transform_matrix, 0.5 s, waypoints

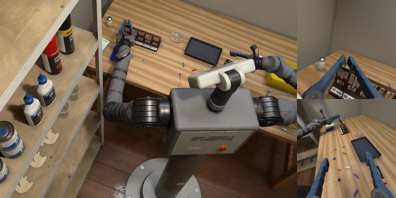R 474 -249 168, 47 69 -55, 82 -57 -2, 124. L 778 277 124, 99 -10 -2, -10 -99 8, 7. Camera -526 396 1495, 50 -13 -86, -7 -99 11
right matrix: 0.328 0.820 0.469 0.474 0.443 -0.572 0.690 -0.249 0.834 -0.019 -0.551 0.168; gripper: 0.124
left matrix: 0.026 -0.101 0.995 0.778 0.081 -0.991 -0.103 0.277 0.996 0.083 -0.017 0.124; gripper: 0.007

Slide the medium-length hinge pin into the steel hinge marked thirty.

left matrix: 0.026 -0.101 0.995 0.779 0.081 -0.991 -0.103 0.277 0.996 0.083 -0.017 0.121; gripper: 0.008
